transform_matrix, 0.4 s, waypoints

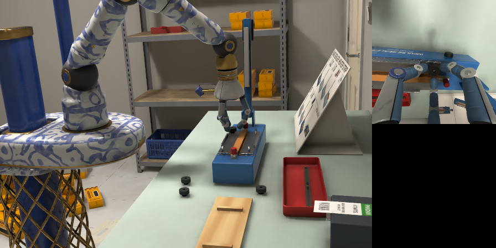R 517 79 968, 2 6 -100, 39 92 7, 31, tips 0 -23 146, 20 11 146, -20 11 146. Base. Camera 763 -1236 1367, -28 92 -28, 96 27 -7
matrix: -0.921 0.388 0.023 0.517 0.389 0.919 0.063 0.079 0.004 0.067 -0.998 0.968; gripper: 0.031; thumb: 0.000 -0.023 0.146; index: 0.020 0.011 0.146; middle: -0.020 0.011 0.146
base: 0.000 0.000 0.000

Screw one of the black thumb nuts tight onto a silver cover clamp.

matrix: -0.853 -0.521 0.023 0.517 -0.519 0.853 0.064 0.079 -0.053 0.043 -0.998 0.962; gripper: 0.022; thumb: 0.000 -0.019 0.146; index: 0.016 0.009 0.146; middle: -0.016 0.009 0.146
